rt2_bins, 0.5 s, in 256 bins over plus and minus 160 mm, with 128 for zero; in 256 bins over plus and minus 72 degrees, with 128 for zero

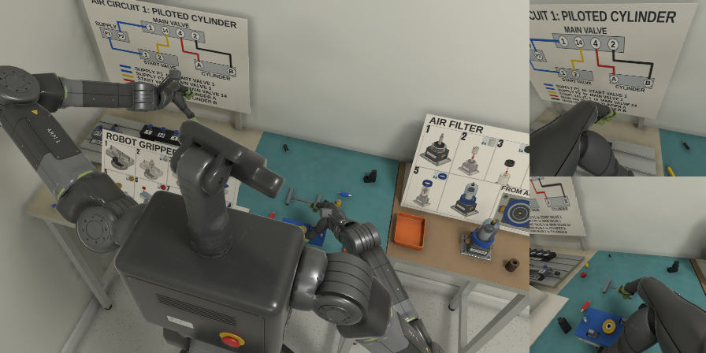R 343 -113 116, -1 64 -77, 100 1 0, 96, tips 15 -11 123, 23 104 125, 6 102 126, -10 40 66, -21 39 60. L 531 302 271, 29 -51 -81, -86 -50 0, 96, tips 15 12 123, 21 -106 124, 4 -106 125, -13 -107 122, -28 -104 102. Base. Camera -355 -198 1159, 61 19 -77, 30 -95 0

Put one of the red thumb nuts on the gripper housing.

0 131 132 134 129 128 130 31 128 139 129 129 120 129 128 121 128 128 128 128 128 128 128 128 128 128 128 128 128 0 128 128 128 128 128 128 128 128 128 128 128 128 128 128 128 128 128 128
